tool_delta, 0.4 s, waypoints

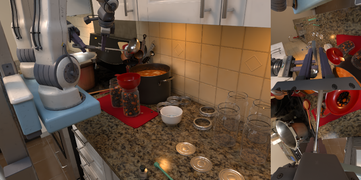R -175 202 999, -28 83 49, 5 52 -85, 11. L -267 195 978, 59 55 -59, -28 83 49, 18. Camera 600, -3 41 91, 100 8 0

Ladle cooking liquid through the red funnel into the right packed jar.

R500500500500500500529 L500500500500500500482
